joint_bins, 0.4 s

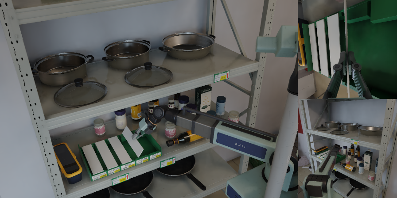R joints -31 92 79 70 21 -56 32, 652 438 88, 35 55 -75, -1 -80 -60, 3. Torso joints 628. Base. Camera -533 889 1075, 78 -36 -51, -44 -89 -5

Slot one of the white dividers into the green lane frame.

121 136 134 134 92 102 140 0 128 128 128 128
